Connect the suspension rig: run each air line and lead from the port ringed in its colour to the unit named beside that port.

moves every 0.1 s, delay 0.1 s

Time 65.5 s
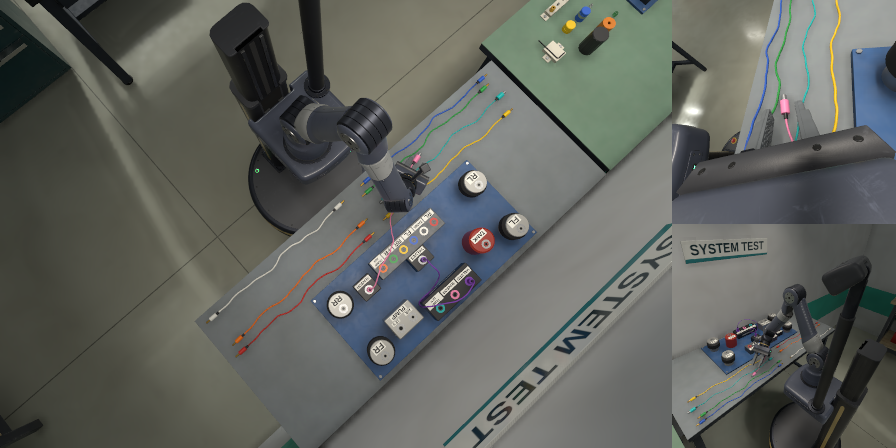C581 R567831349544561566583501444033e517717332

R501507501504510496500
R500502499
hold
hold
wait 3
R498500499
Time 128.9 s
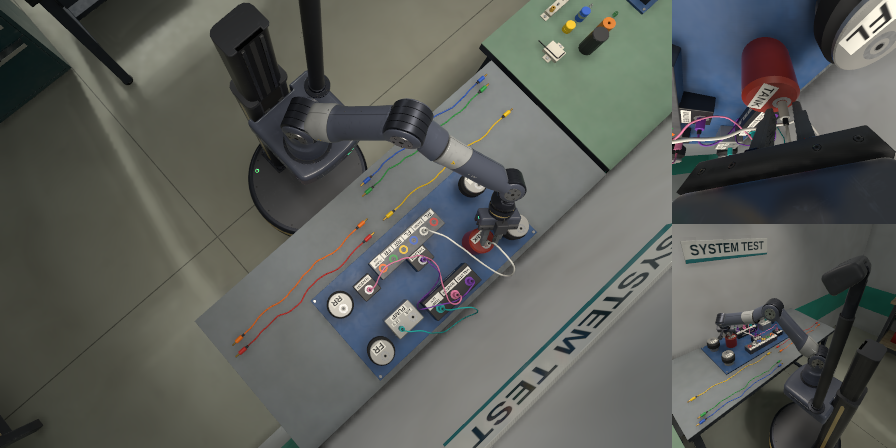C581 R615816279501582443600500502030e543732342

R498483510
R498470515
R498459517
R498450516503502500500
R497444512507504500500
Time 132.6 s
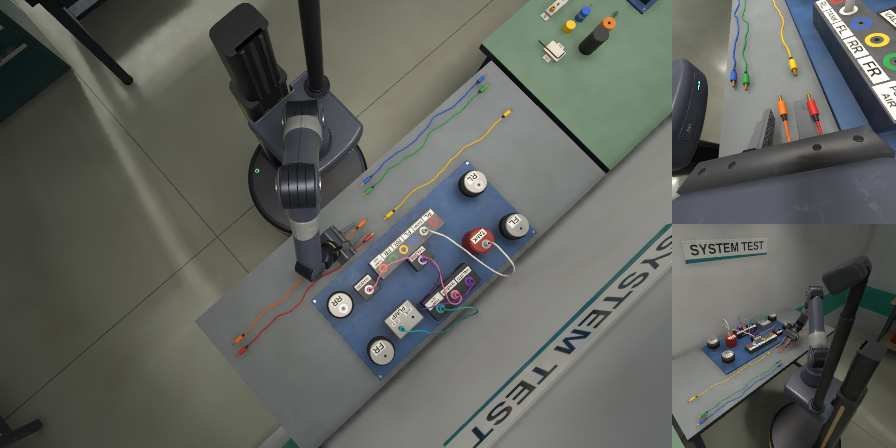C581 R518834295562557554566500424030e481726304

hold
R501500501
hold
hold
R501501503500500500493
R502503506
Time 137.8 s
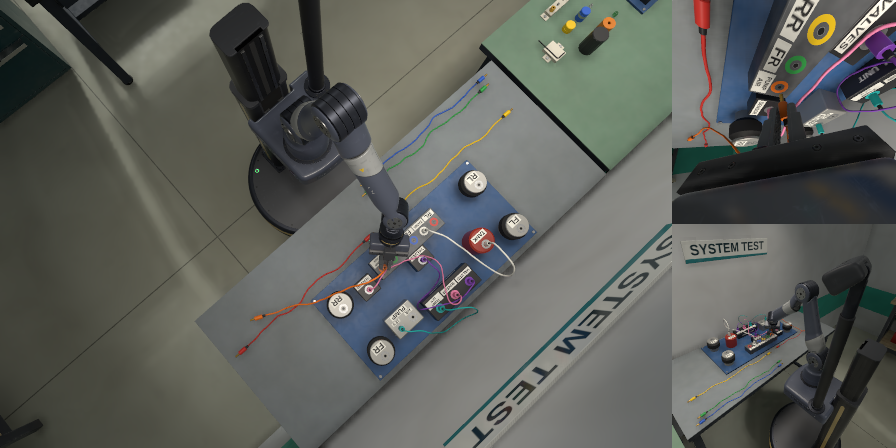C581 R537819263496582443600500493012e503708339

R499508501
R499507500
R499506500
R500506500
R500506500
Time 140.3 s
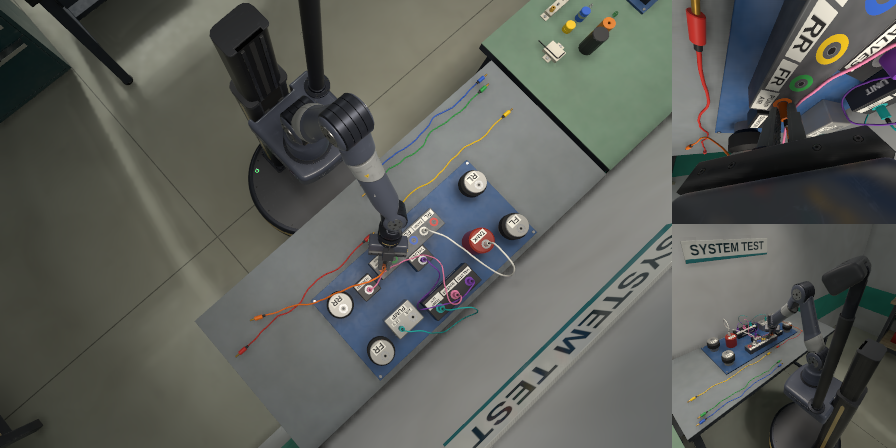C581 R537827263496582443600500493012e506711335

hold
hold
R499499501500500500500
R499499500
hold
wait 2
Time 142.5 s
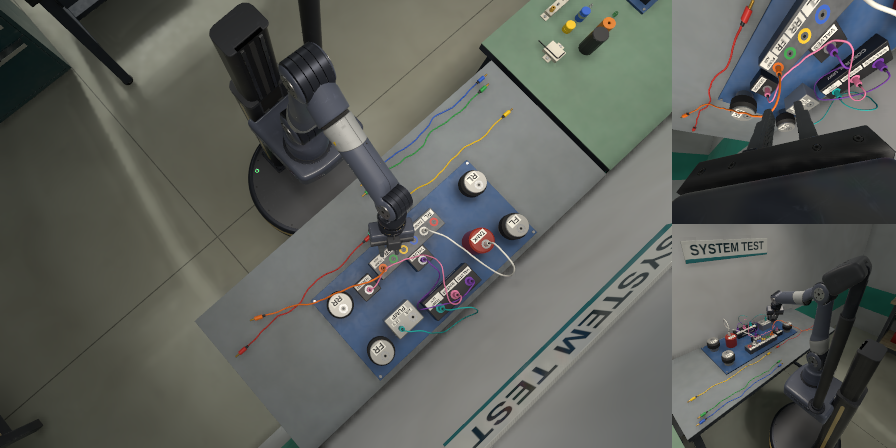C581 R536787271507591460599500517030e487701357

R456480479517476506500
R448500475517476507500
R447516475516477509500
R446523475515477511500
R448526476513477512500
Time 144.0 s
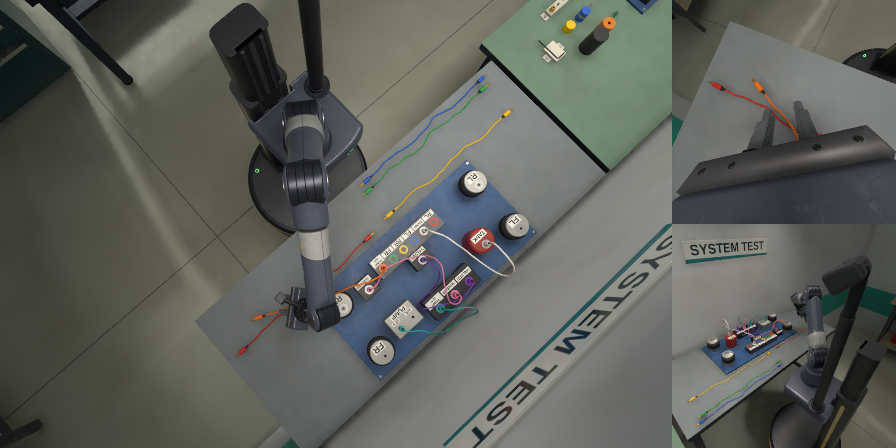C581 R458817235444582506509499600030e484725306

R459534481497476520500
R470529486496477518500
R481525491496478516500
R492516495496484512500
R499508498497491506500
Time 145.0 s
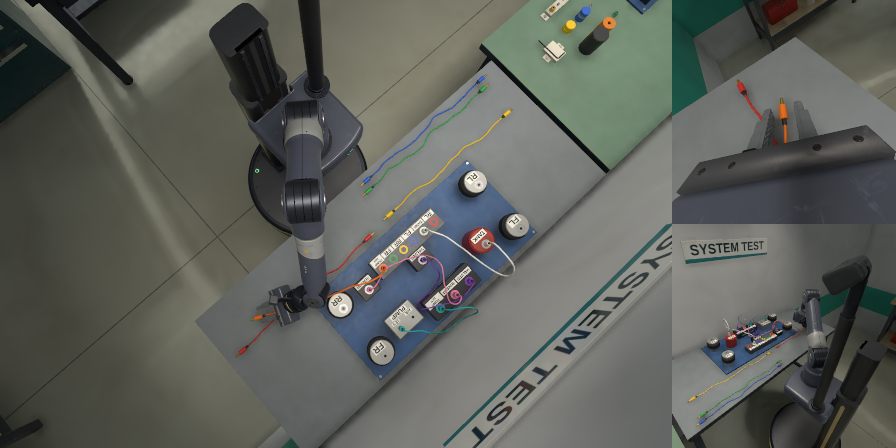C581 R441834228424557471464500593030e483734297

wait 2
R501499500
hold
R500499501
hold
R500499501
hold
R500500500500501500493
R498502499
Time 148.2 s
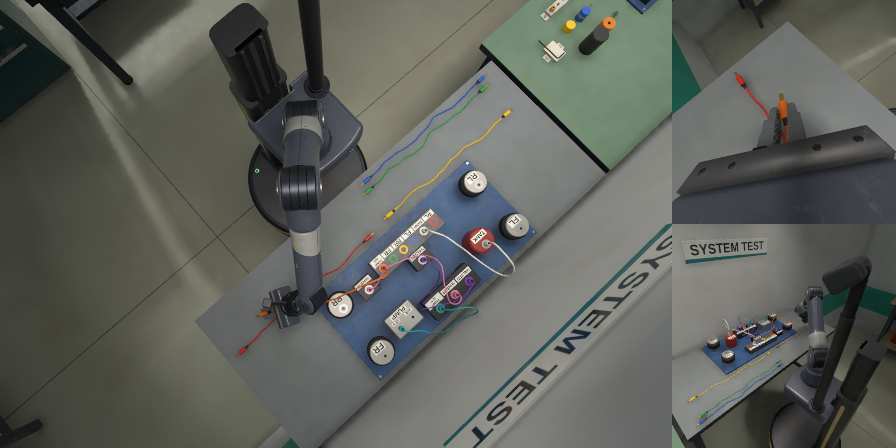C581 R447825230437575479469501595012e481725305

R546463524506499482500
R549465520507499482500
R552466516507499482500
R555467510507499482500
R556469504506499482500
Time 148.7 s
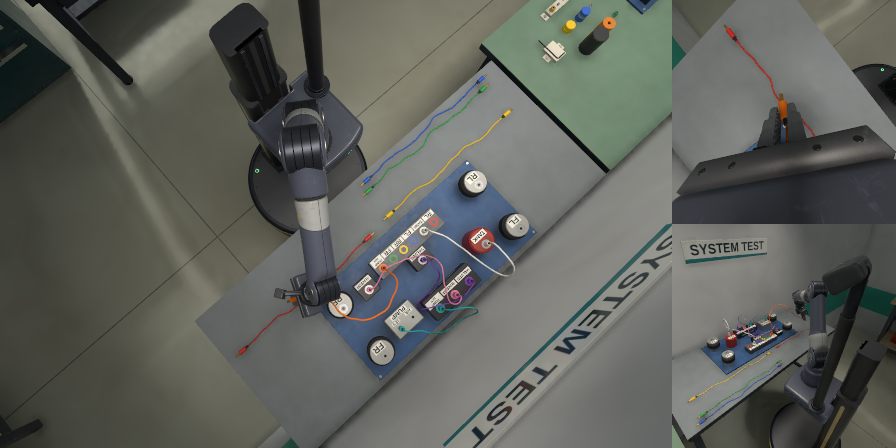C581 R475804241468594489468500595012e485712324

R557471499506499482500
R557472496507499482500
R556474493507499482500
R557475490507499482500
R557477487506499483500
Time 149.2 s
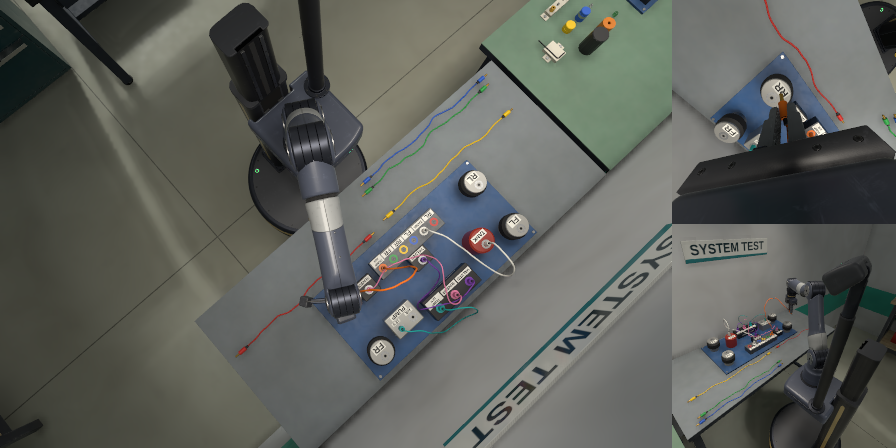C581 R506789239500600499466500594012e489715319

R558478485506500483500
R558483485507500483500
R559489484507499482500
R559501483506499482500
R556514484506499482500
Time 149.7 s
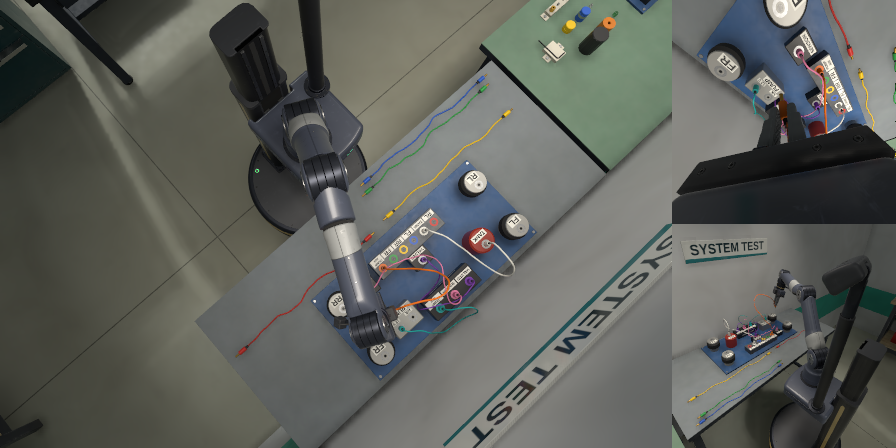C581 R537780230530595511465500594012e497730303

R547532487507499483500
R534547490506500485500
R521554494503501490500
R510555497502501495500
R503545499
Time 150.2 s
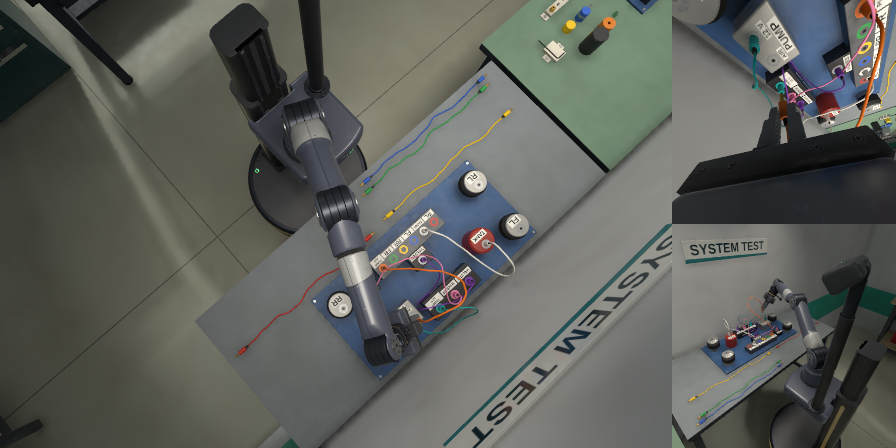C581 R557798225552583520464500593012e501743294

R500534500500500499500
R499518501
R499508501
R499503501
R499502501
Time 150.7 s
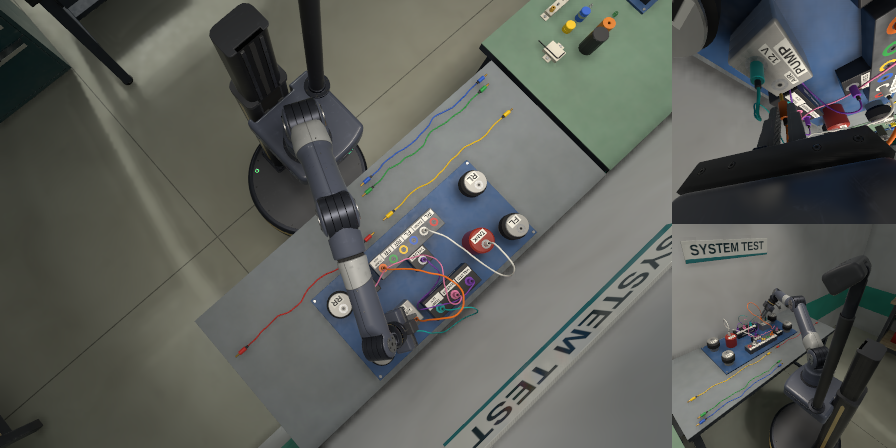C581 R557814224554582520465500594012e502747292

hold
hold
hold
hold
hold
R500503502
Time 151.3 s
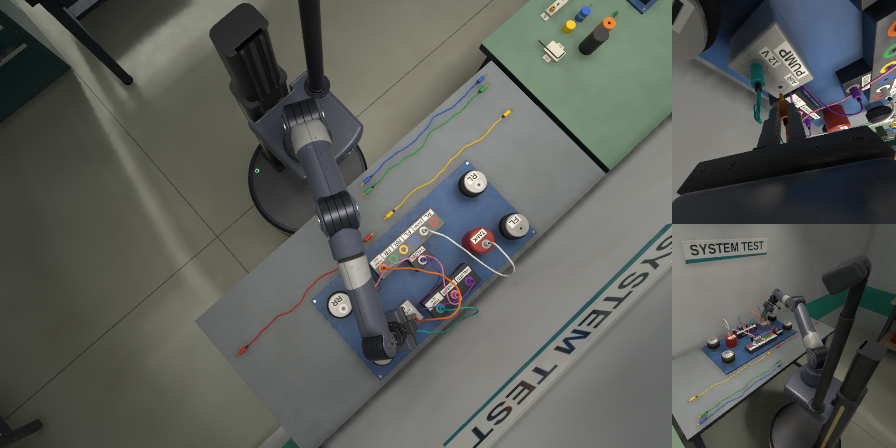C581 R557814224553582520465500594012e502747292

R501506502
R501507502
R500507501
R499507500
R499507500
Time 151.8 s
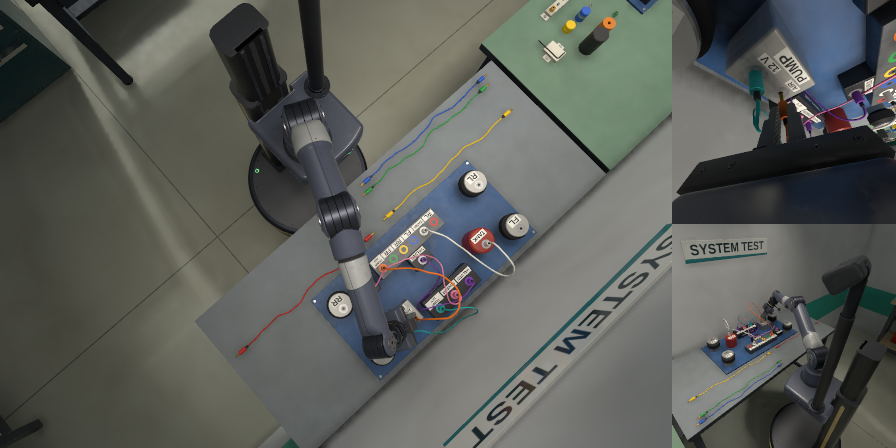C581 R558818225553582520464500593012e502748291

R499507501
R500507501
R500506501
hold
hold
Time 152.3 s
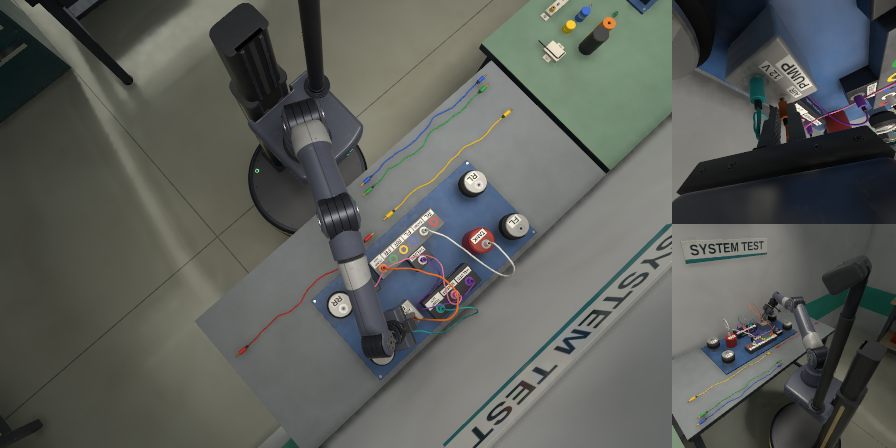C581 R558820225554582520465500593012e502749291

R500508501500500501500
R500513501499500502500
R500517501
R500520501499500503500
R500519501
R500520501
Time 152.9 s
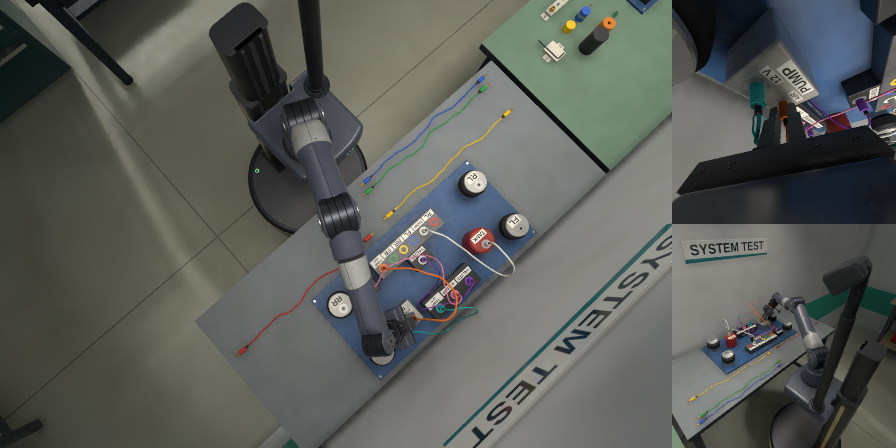C581 R558822225553582519464502593012e503750291

hold
R500519501
R500514501
R500508501501500502500
R500502501501500501500
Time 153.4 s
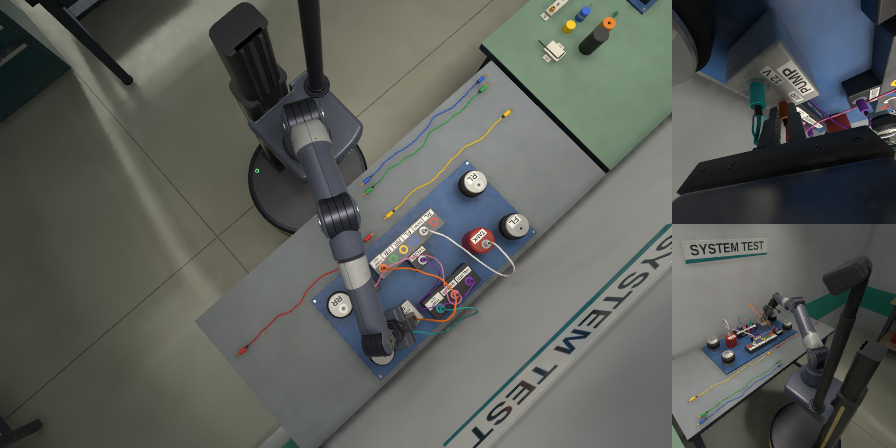C581 R558822225554582519464501593012e503750291

R499497501
R499496501500500500500
hold
hold
R499499501500500500500
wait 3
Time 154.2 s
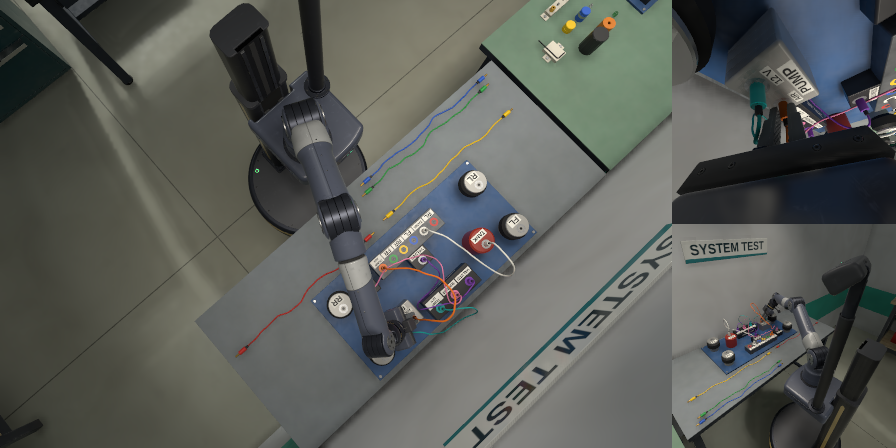C581 R558822225553582520464500593012e503750291

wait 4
R500499501500500500514
hold
hold
hold
R498498500500500500504
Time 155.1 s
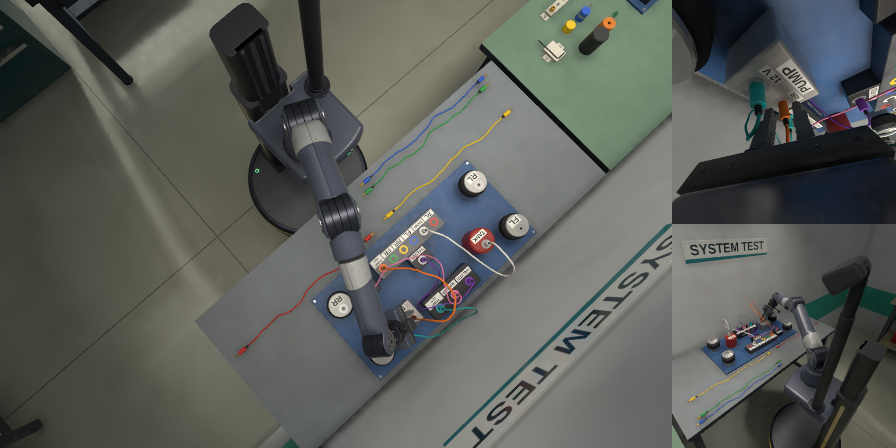C581 R558822225553582520464500593026e503750291

R494491499
R490480497
R485466496
R483456495
R485445496499499503500
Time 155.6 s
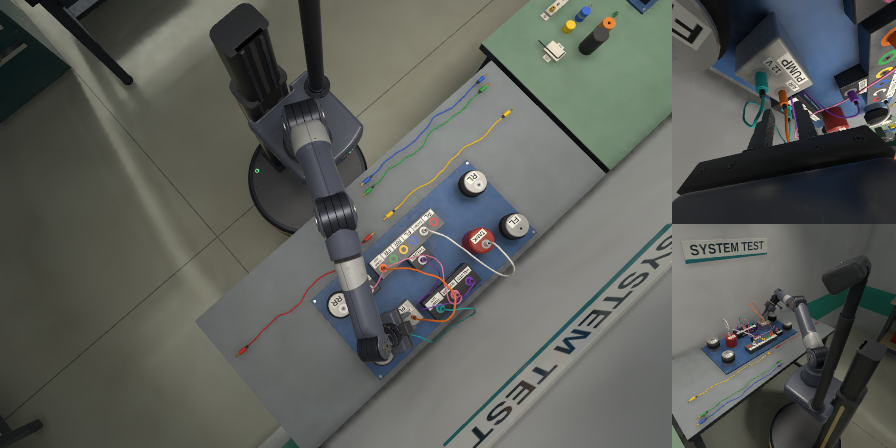C581 R553811223553582520464500593030e500747291

R490442502498498507500
R494445518496497511500
R495454534494497514500
R493468550493497515500
R491483559493496515500
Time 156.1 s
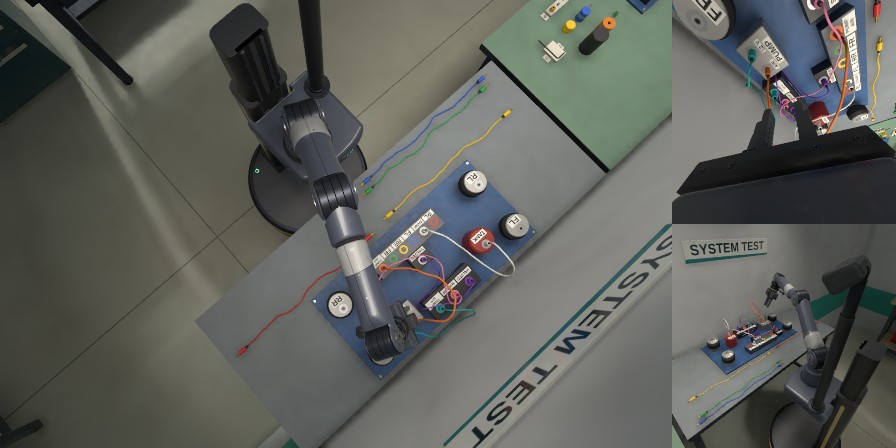C581 R548784231537592515461501592030e500734300

R490493564493496516500
R490498564493496516500
R490500564493496515500
R490501564493497515500
R490502564493497515500
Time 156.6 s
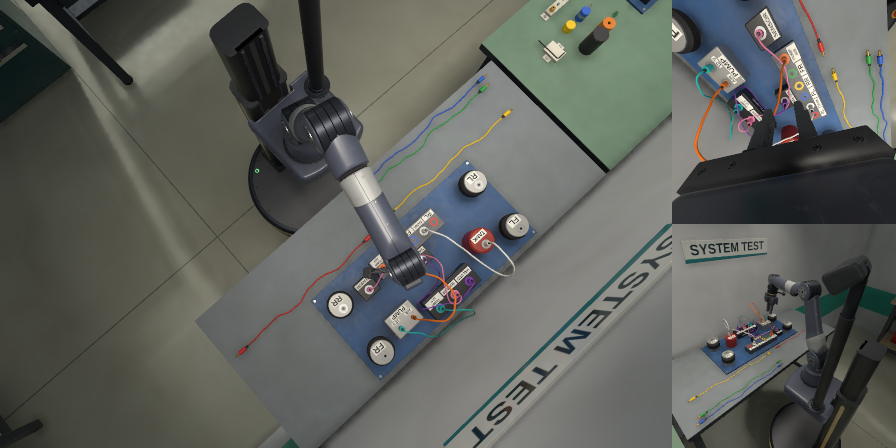C581 R543781269506600502454501589030e496707338

R490502564493496515500
R489502564493496515500
R490502562493497515500
R490503563492497515500
R490507562492497514500
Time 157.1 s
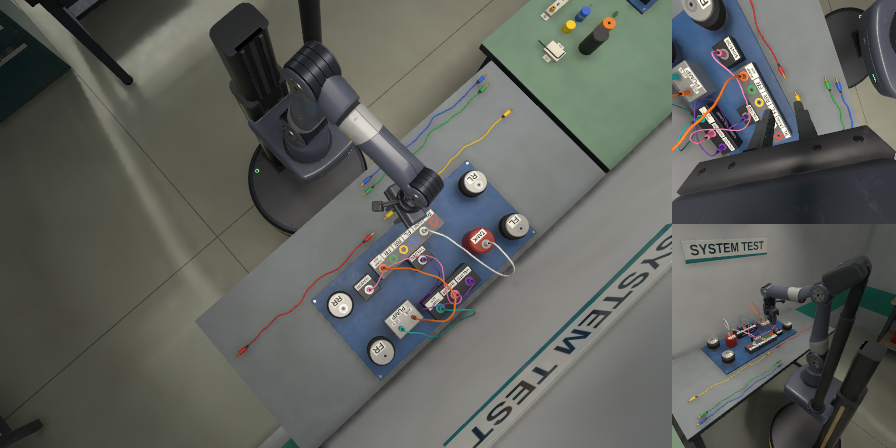C581 R538782299481598488448501585030e489701358

R490515561492497514500
R490526556492497514500
R492539544492497514500
R493551533492497514500
R495559520492497514500
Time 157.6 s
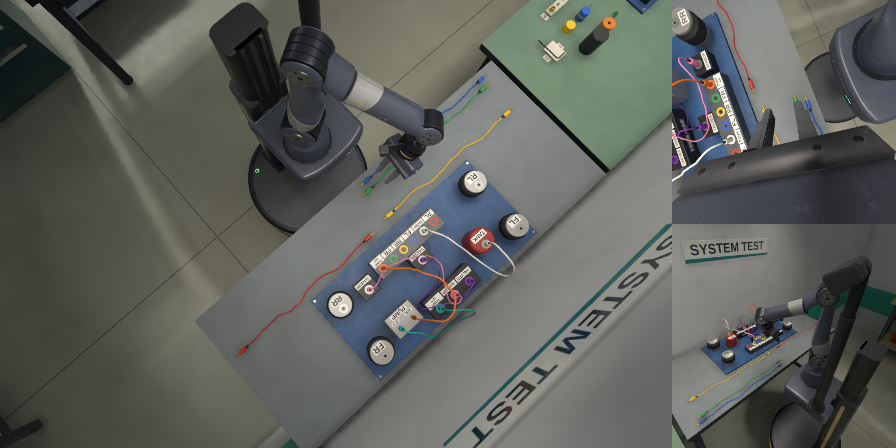C581 R533799329457584468441501581030e492701365

R496562509491497514500
R497560502490496513500
R497555499490496513500
R497544499491497512500
R498530499492497509500
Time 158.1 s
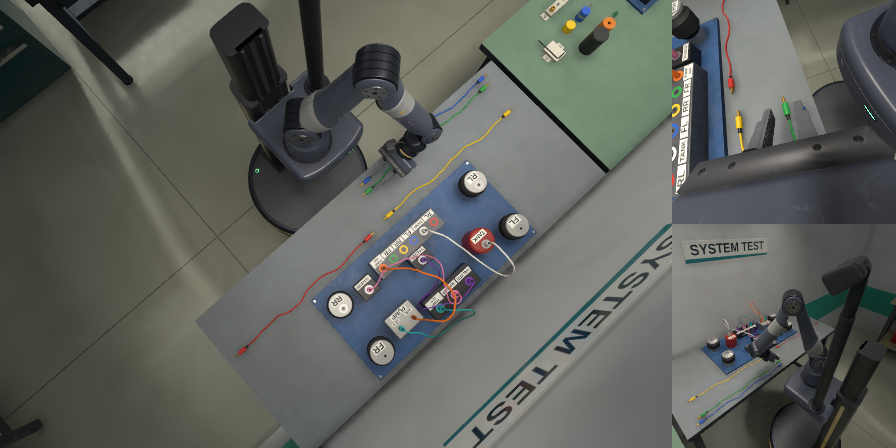C581 R531829331440563451436500577030e529716364

R498517499495498506500
R499507499498499503500
hold
hold
hold
hold
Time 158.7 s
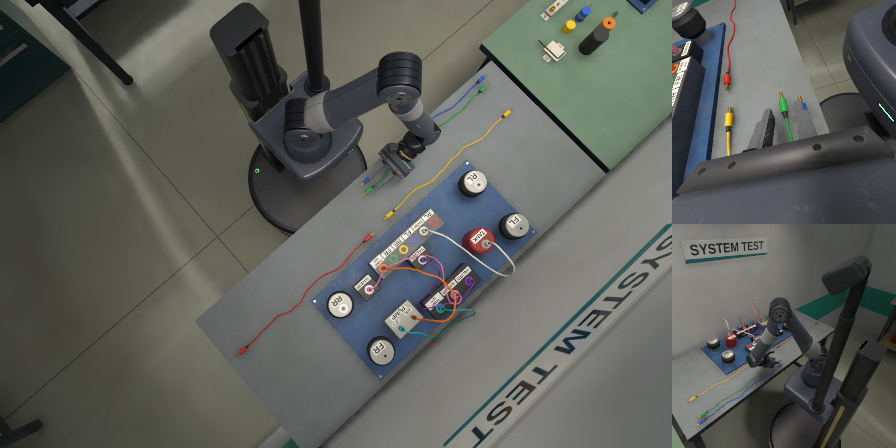C581 R531834331438557446434500576030e537722365

hold
R498500499
hold
hold
R499499499500500500490
R497501497
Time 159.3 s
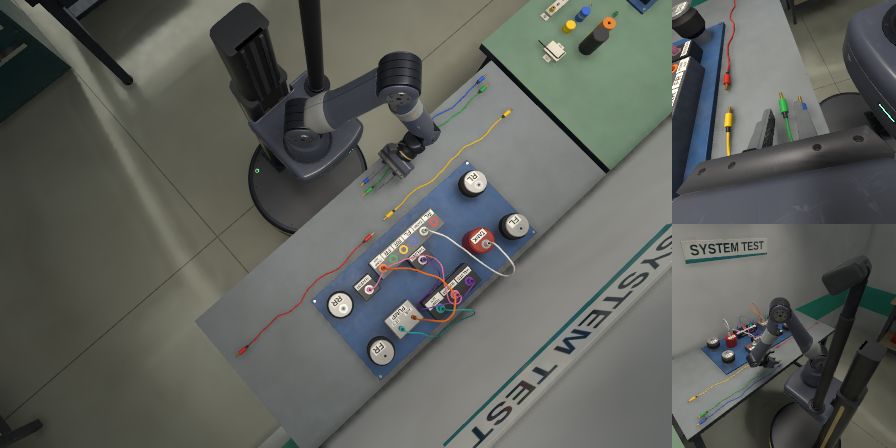C581 R531834331438557446434500576030e537721365

R495503495
R493507492
R492510489500499499500
R493513490
R495513493
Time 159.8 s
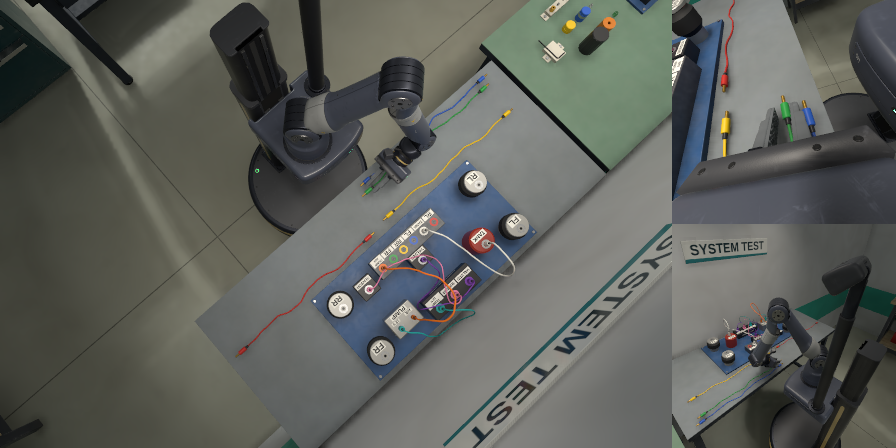C581 R528838327439558446434500575020e539724361

R497509497
R498505499
hold
hold
R499502500500499499480
hold
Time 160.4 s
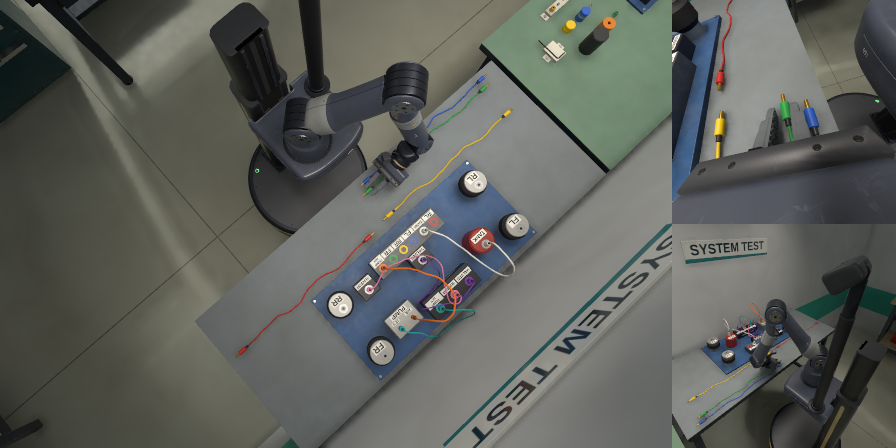C581 R528840326438557446434500575020e541725361

R500502498
hold
R500502498500500499500
hold
hold
R500494498504501495500
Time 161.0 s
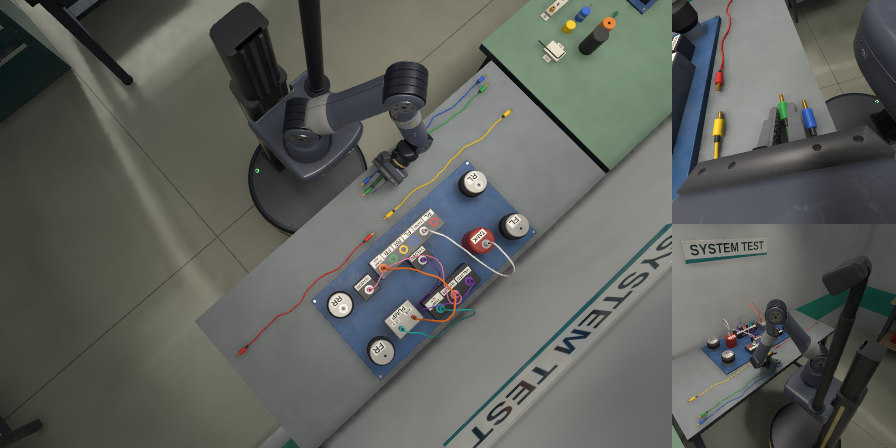C581 R527840326438557446434500575012e541725361

R500484497508503490500
R500468494512506485500
R502456490515507481500
R505452479516507478500
R509453467516508477500
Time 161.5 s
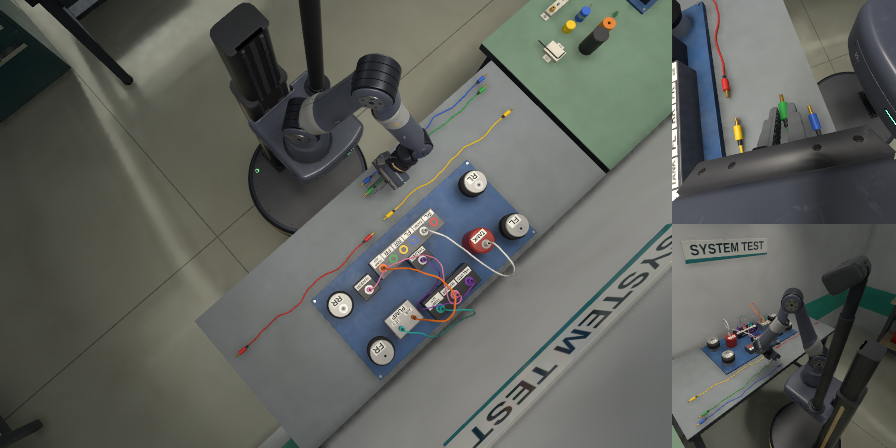C581 R528829324449577461440500580012e518710358

R513460456515508477500
R515468449514507477500
R516475444514507476500
R516482442513507475500
R517489441512508475500
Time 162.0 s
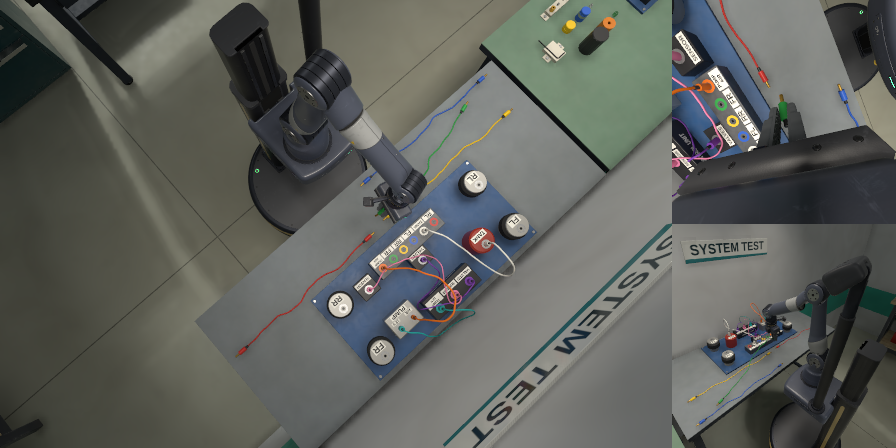C581 R535809301485599492452500588012e494703353

R517496443511508475500
R516510448510507474500
R512522458509507474500
R507528476509507475500
R503527491507507478500
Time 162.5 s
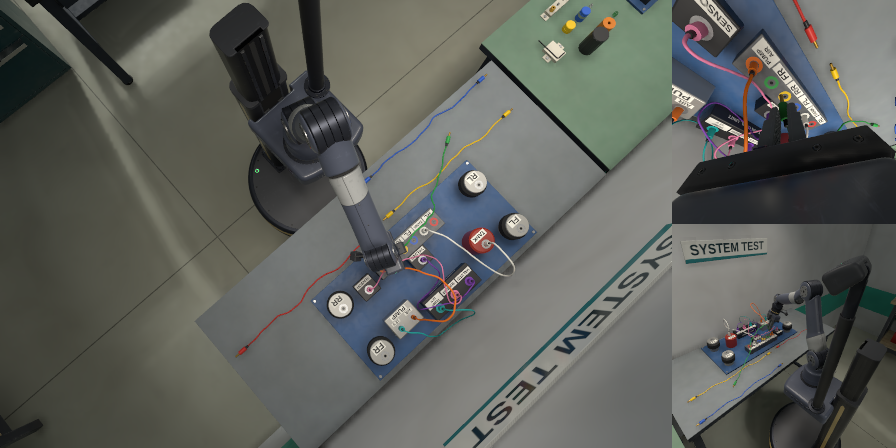C581 R544812270537592513467500594012e495712326

R501518499504505485500
R500508501502502492500
R500504502
hold
R500501502
